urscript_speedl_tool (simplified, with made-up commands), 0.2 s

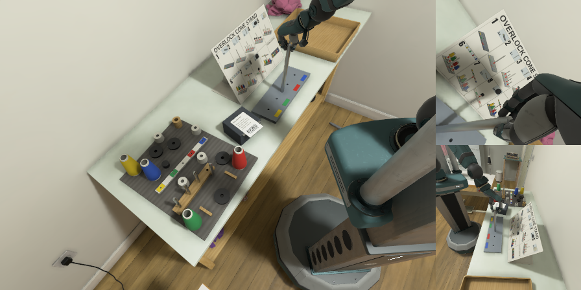R 213 581 813, 20 95 22, -73 0 68, 10, tips 15 34 124, 21 59 126, 4 58 125. Base. Camera 1636, -10 83 54, 99 11 0

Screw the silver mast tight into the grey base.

speedl(in_tool([0.004, -0.001, -0.002, 0.00, 0.00, 0.00]), a=5)
rq_move(255)
set_thumb([0.006, 0.053, -0.029])
set_index([0.000, -0.038, -0.018])
set_middle([0.000, -0.021, -0.009])
set_base([0.000, 0.000, 0.00])
